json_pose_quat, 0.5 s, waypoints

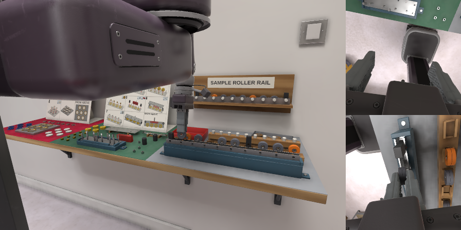R 430 -65 108, -20 0 -98, 98 0 -20, 12. L 331 254 310, 0 0 -100, 0 -100 0, 94. Base. Camera -197 -317 326, 88 40 -24, 41 -91 -4
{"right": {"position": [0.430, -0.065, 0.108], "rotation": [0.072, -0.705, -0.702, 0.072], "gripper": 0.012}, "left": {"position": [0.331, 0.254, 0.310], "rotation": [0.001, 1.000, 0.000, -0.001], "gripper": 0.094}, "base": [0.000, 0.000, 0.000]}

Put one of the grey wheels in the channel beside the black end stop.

{"right": {"position": [0.432, -0.065, 0.104], "rotation": [0.072, -0.705, -0.702, 0.071], "gripper": 0.000}, "left": {"rotation": [0.000, 1.000, 0.000, 0.000]}}
